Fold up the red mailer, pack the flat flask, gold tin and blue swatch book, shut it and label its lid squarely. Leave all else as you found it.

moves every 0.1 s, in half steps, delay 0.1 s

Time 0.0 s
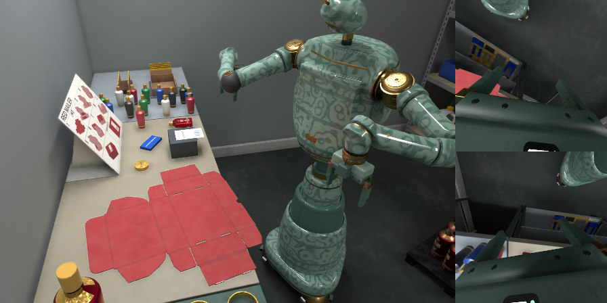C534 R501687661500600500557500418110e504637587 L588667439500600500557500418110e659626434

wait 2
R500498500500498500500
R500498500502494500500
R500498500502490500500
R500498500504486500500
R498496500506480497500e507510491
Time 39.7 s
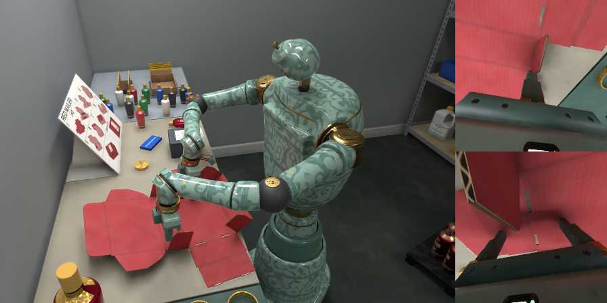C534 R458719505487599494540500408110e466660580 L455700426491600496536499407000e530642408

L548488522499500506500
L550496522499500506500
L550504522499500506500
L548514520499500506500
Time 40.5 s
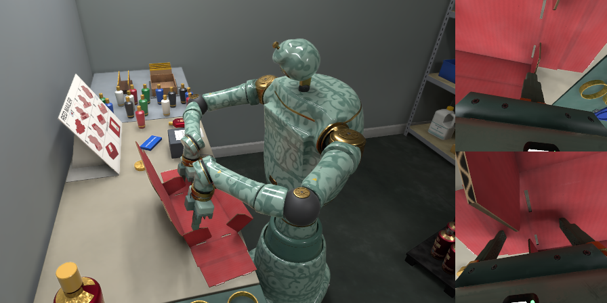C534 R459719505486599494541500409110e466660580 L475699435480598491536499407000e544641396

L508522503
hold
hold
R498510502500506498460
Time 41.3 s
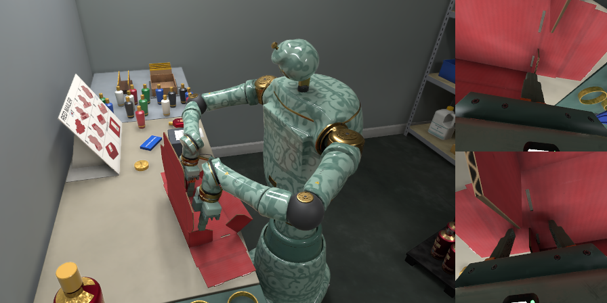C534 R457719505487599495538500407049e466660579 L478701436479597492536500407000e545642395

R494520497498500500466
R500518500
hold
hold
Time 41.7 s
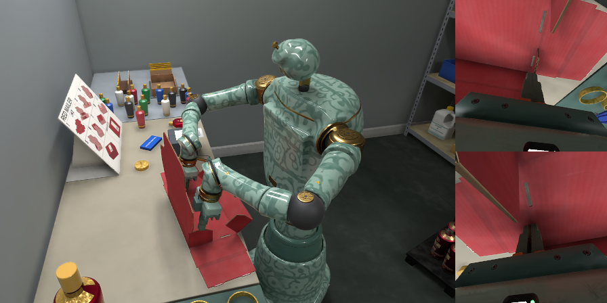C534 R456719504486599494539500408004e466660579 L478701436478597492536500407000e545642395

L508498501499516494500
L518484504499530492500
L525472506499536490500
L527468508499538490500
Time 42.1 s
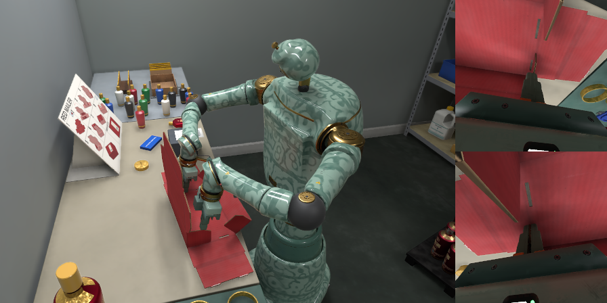C534 R456719504486599494539500408003e466660579 L481699437481598494523499403000e547640394

L529474509499538490500
L531480509499538490500
L537488513499538490500
L541494512499536490500
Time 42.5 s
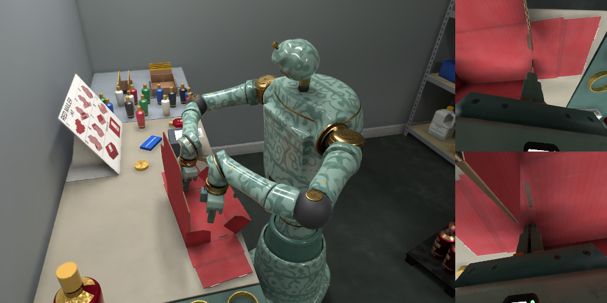C534 R456719504486599494539500408003e466660579 L487694439486599498496497400000e549638393

L543498514499536490500
L543498514499536490500
L543498514497538490500
L541496512497538490500
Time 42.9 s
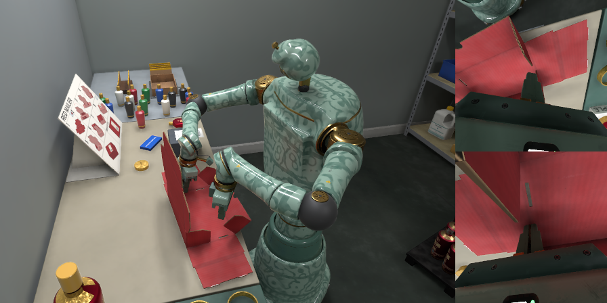C534 R456719504486599494539500408003e466660579 L496693442493600500470498405000e552638391

L541498512499536490500
L537498511499532490500
L525498508499522492500
L511498505500510496500
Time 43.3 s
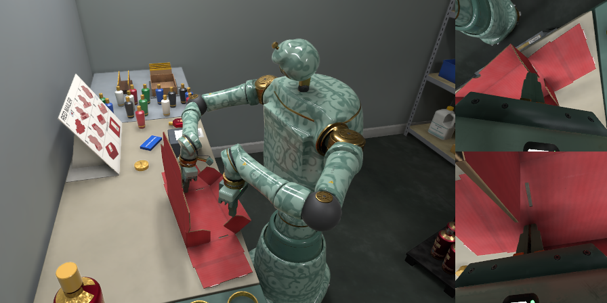C534 R456719504486599494539500408003e466660579 L505693444499600500447499415000e553637391

L502500502
L500502500
hold
hold
hold
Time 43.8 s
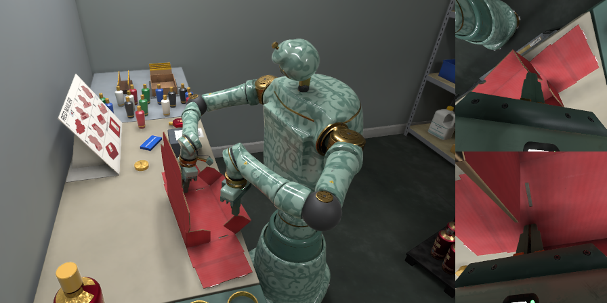C534 R456719504486599494539500408003e466660579 L506693444500600500445500416000e553637391

hold
L500500502
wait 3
L491510493500504500512
L483522488500508500500
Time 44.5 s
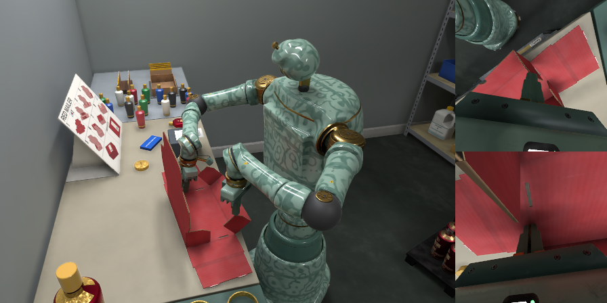C534 R456719504486599494539500408003e466660579 L506693445500600500445500416001e553637391

L468522485500512500500
L457514486500516500500
L451516486500522500500
L449520489500526500500
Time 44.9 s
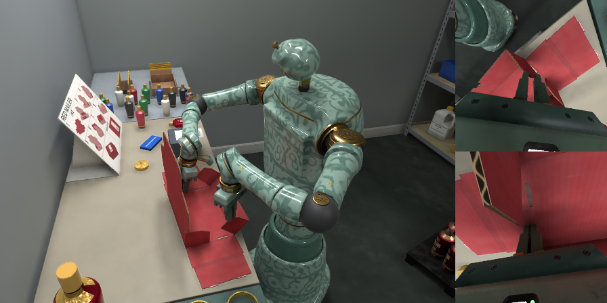C534 R456719504486599494538500408003e466660579 L499695441500600500437500422012e550641392

L453524488500530500500
L455528490500530500500
L459536490498526502500
L463540489498518502500
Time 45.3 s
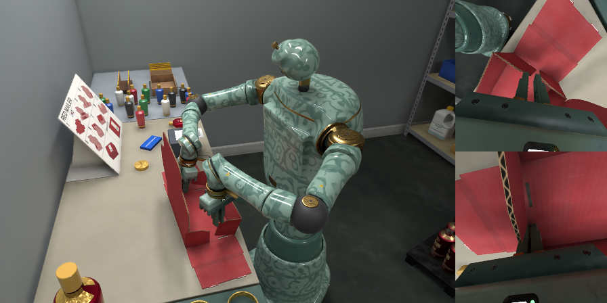C534 R456719504486599494538500408003e466660579 L489700439501600500423501436012e546645395

L477536494500510500500
L492528499500504500500
L500518500
hold
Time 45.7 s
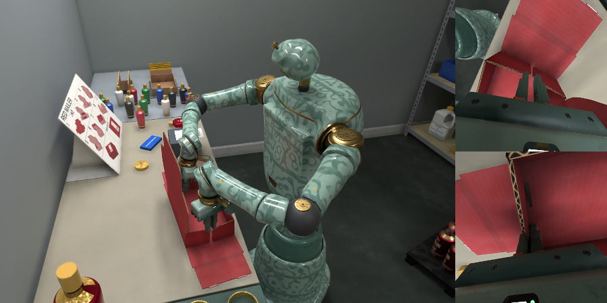C534 R456719504486599494539500408003e466660578 L485704438500600500419499441012e544648396

hold
R506502501498506502530
R510490501497510506500
R514492501495510509500
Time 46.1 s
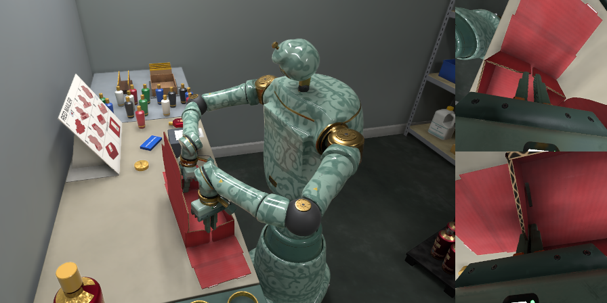C534 R457719505484599494536500407032e466660579 L485704438500600500419500441012e544648396

R514502503497504508500
R508508503
R502504502
hold
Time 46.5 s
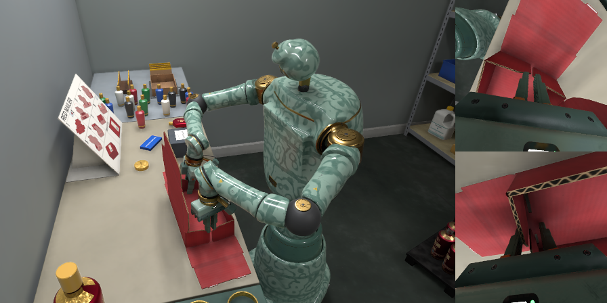C534 R459719505481598493534500406033e466660580 L485704438500600500419500441012e544648396

hold
hold
hold
R498502498
R496502498
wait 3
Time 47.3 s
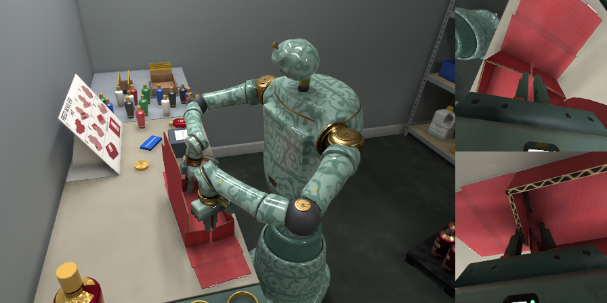C534 R459719505481598493534500406033e466660580 L485704438500600500419500441012e544648396

R500504498500500500467
R500508498
R498516498
R498522498
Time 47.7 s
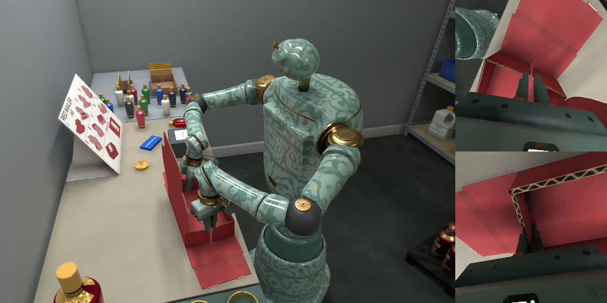C534 R459719505480598493534500406003e466660580 L485704438499600500419499441012e544648396

R496524500
hold
hold
L501486494500484498488
L503462484500468498500
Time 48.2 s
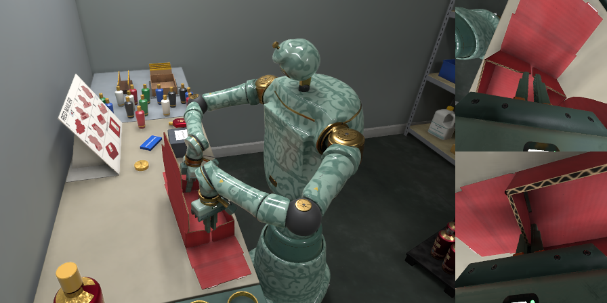C534 R459719505480598493534500406003e466660579 L485704438499600500419499441011e544647396

L505468467500460498500
L512492455502460500500
L515512446502460500500
L517518444500460500500
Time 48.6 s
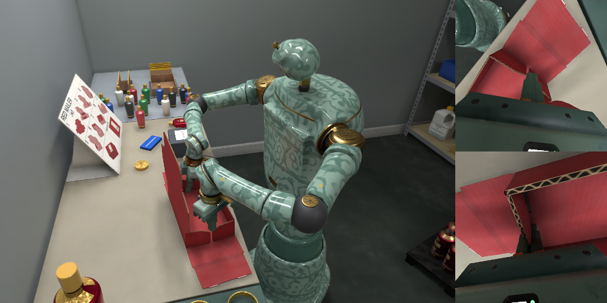C534 R459719505480598493534500406003e466660580 L488699430499600500439500421000e550644392

L515518444500460498500
L515518444500460498500
L515518444500460500500
L517520446500462500500
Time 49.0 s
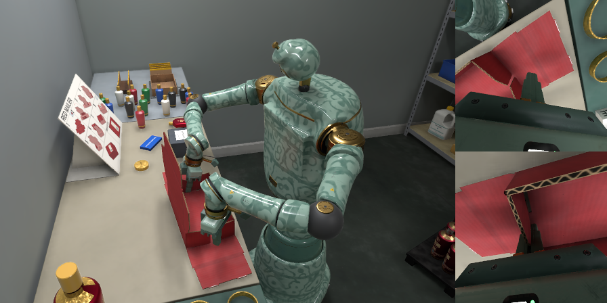C534 R459719505480598493534500406003e466660580 L492703419500600500464500407000e558644388

L517520446500462498500
L515518444500460498500
L515518444500460500500
L515518446500460500500
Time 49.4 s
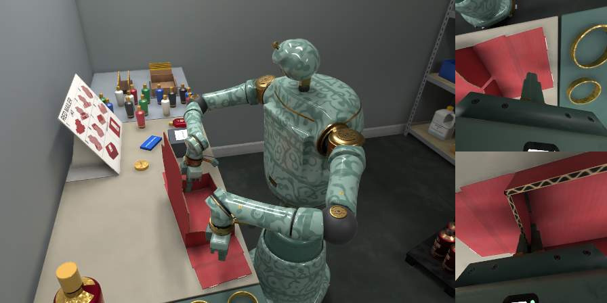C534 R459719505480598493534500406003e466660580 L496706408500600500492500400000e565645386

L517522446498460500500
L514524453498462500500
L509538467500462500500
L503552484500464500500
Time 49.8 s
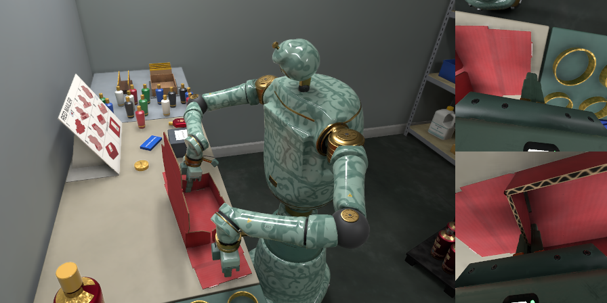C534 R459719505480598493534500406003e466660580 L500711398500600500520500402000e570646385

L500550496500476498500
L496536502
L496520502500498500500
hold
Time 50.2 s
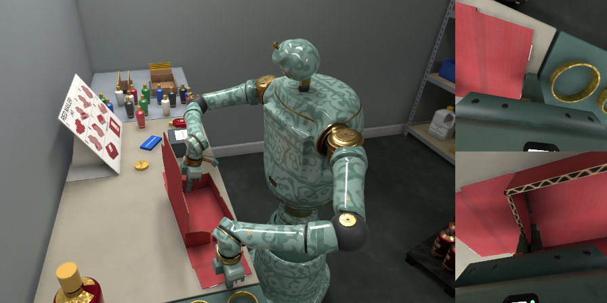C534 R459719505480598493534500406003e466660579 L500719397500600500534500406000e569649385

hold
L495508509
L491504517
L492500519504502502500
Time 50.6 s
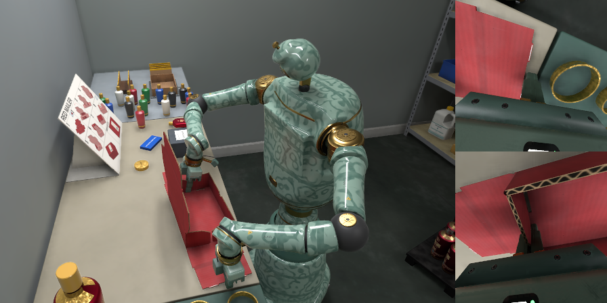C534 R459719505480598493534500406003e466660579 L500719397500600499535499406000e569649385

L493492515510502503500
L493478513523500508500
L491464515531500511500
L490460519535502513500
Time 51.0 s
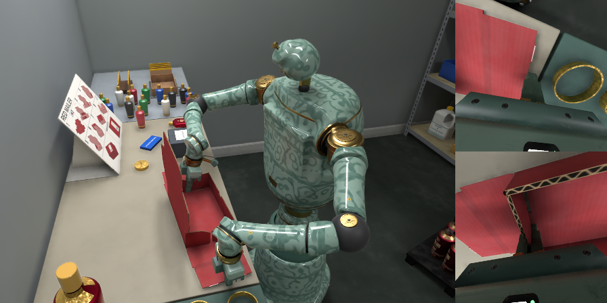C534 R459719505480598493534500406003e466660580 L500716398497600509535509407000e572648384

L488460525537502513500
L485462533537500513500
L482462544537500513500
L477468556531502511500
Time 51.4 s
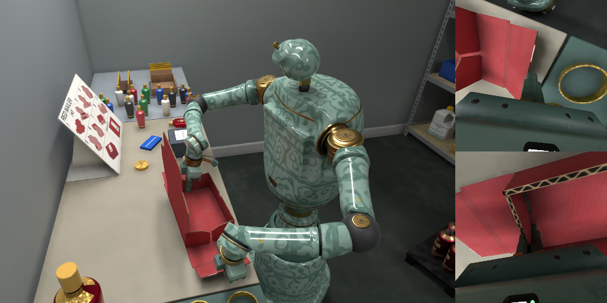C534 R458719505480598493534501406003e466660580 L498708402488594532533534412000e576648384

L474480567523502508500
L474500571510502503500
L478524564498502498500
L485538535486502495500
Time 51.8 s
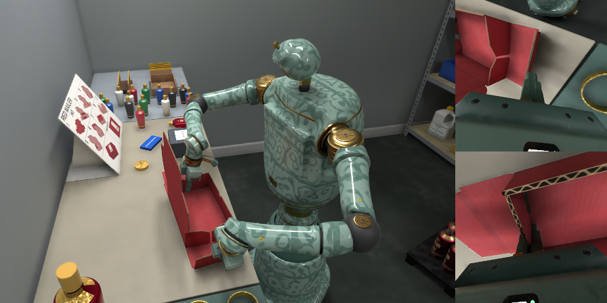C534 R458719505480598493534500406003e466660580 L494705414484589543531546417000e573649384

L497552506477500492500
L501562492473500490500
L501562490473500490500
L498542496481500494500
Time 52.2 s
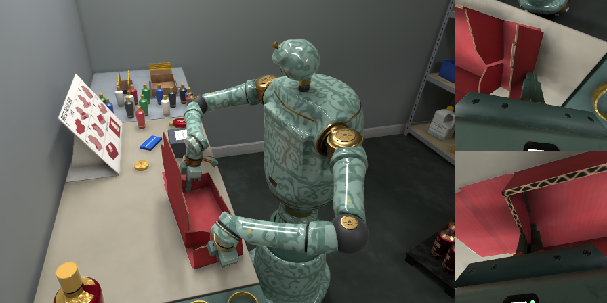C534 R458719505480598493534500406003e466660580 L493715416489595528533530410000e568652386

L496518504494500497500
L495494507508502501500
L495478509519502506500
L493462515527500510500
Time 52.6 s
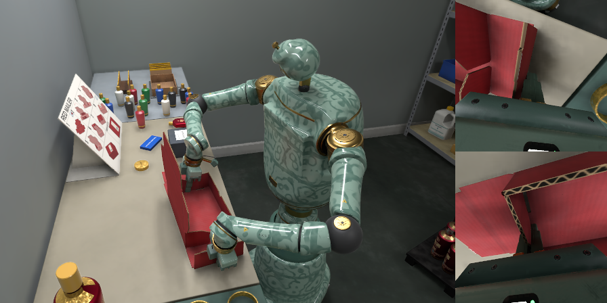C534 R458719505480598493534500406003e466660580 L493717415490596526533528410000e569652386

L490452523531500511500
L487446531533500511500
L484442542535500511500
L482440544535500511500
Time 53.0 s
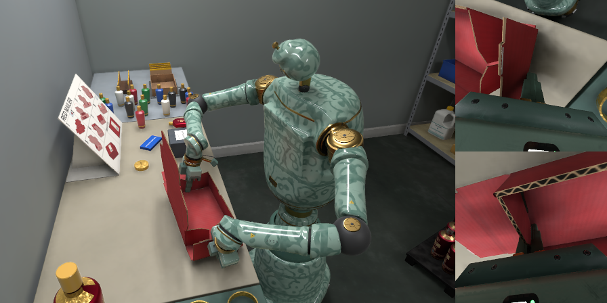C534 R458719505480598493534500406003e466660580 L492708419483588545530548418000e572651385

L484444540533500511500
L488462523521500508500
hold
hold
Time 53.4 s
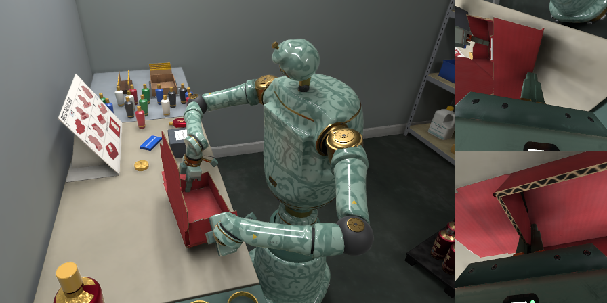C534 R458719505480598493534500406003e466660580 L490699426478577560527563427000e573652385

hold
L491502517502500500540
L485506533502500500540
L480508544500500500540
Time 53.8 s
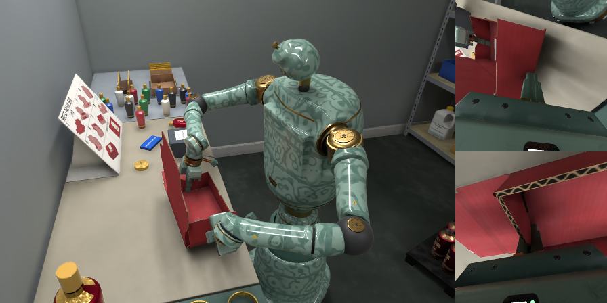C534 R458719505480598493534500406003e466660580 L489699428478577560527564428025e571652385

L482506542e476498506
L484502540494500499500
L485500537490500497500
L485504537483500493500
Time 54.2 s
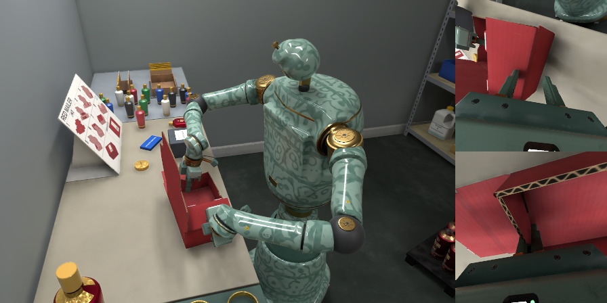C534 R458719505480598493534500406003e466660580 L486700436478579558527562426049e566651386

L485510535475500490500
L489516529469502489500
R500526502500500498500 L492520521467502487500
L495520512465500487500
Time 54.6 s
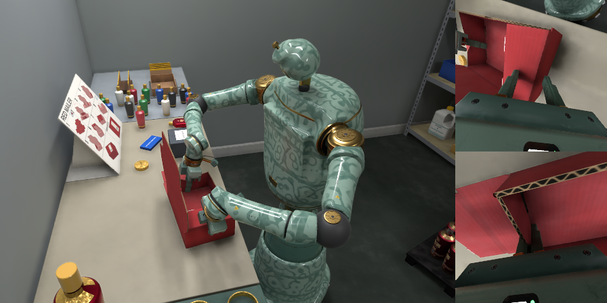C534 R458719505480598493534500406003e466660580 L483701442484589543530546417050e556648390

L495520509463500487500
L495522507465500487500
L495526507465500485500
L496532504465500485500
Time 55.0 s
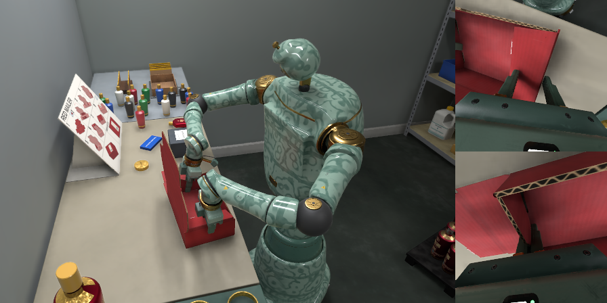C534 R458719505480598493534500406003e466660580 L483704444493598519534520408050e545642395

L496532504469502487500
L496524504481502494500
hold
L496510502502500500500
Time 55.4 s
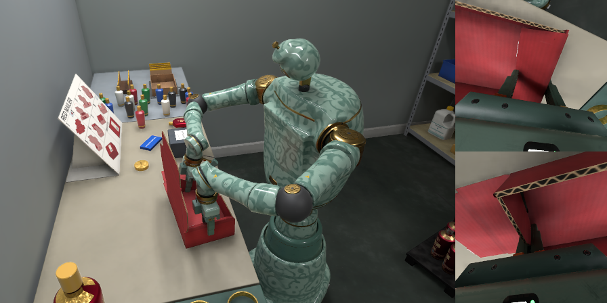C534 R458719505480598493534500406003e466660580 L483708444500600498535499406051e538640401

hold
hold
L498506504
L498508502502500500490
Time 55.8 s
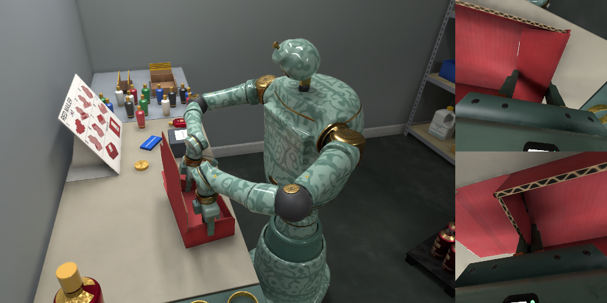C534 R458719505480598493534500406003e466660580 L483709444500600499535499406050e538640400

L500516500502500498490
L500528498502502498491
L502538496500502498500
L502540498498500498500
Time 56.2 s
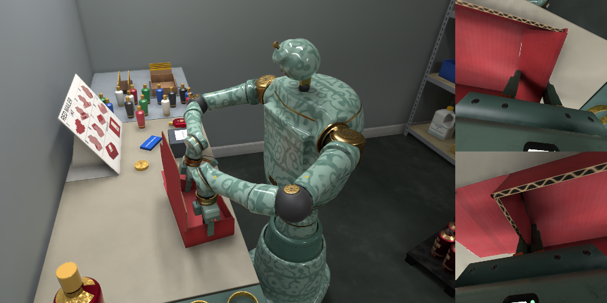C534 R458719505480598493534500406003e466660580 L483711442500600498535499406035e538642400

L500538498496500496500
R496502500500500500500 L496496500502500500500
hold
hold
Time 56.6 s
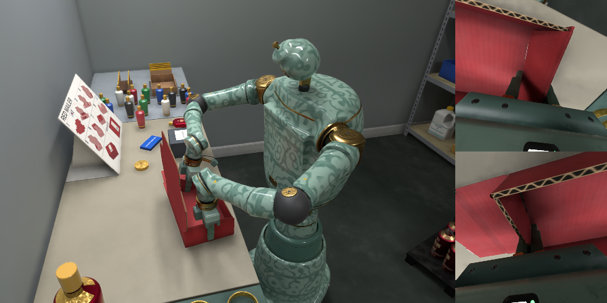C534 R457719505480598492534499406003e466660581 L483713442500600498535498406034e539642400

L502498502500500500503
hold
L500502500
R494502501 L500510500498502498497
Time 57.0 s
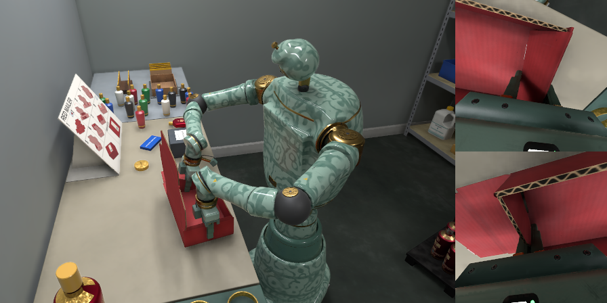C534 R458719505480598492534499406003e466660580 L483712442500600498535499406038e539642400

R492502501 L500518498496502498500
R494502501 L498524500494502497500
L498526500
L500522500
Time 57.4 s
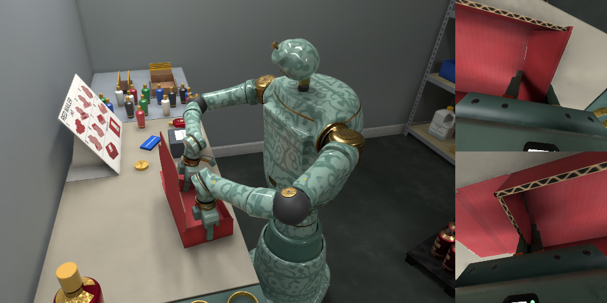C534 R456719505480598493534500406003e466660580 L482715442501600496534495406036e537644402

hold
hold
hold
L504504496500502500490
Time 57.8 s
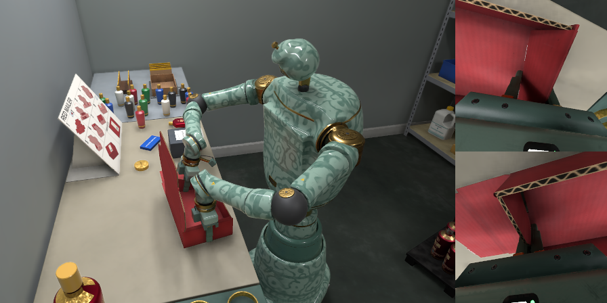C534 R456719505480598493534500406003e466660580 L482716442501600496534495406036e537644402

L503502494504502500490
L503500494510502501490
R500502500 L503498492512500503490
L503498494506500501490
